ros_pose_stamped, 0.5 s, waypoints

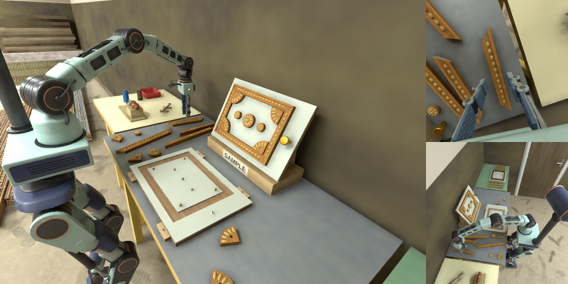R 643 261 53, 0 0 -100, 13 99 0, 47. Base. Camera 69 -837 558, 50 71 -49, 83 -56 4
pose: {position: {x: 0.6428, y: 0.2610, z: 0.0529}, orientation: {x: 0.065, y: 0.998, z: 0.002, w: 0.001}}
gripper: {position: 0.0471}
base: {forward: 0.0000, left: 0.0000, turn_left: 0.000}

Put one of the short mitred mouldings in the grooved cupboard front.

pose: {position: {x: 0.6443, y: 0.2609, z: 0.0124}, orientation: {x: 0.065, y: 0.998, z: -0.003, w: 0.005}}
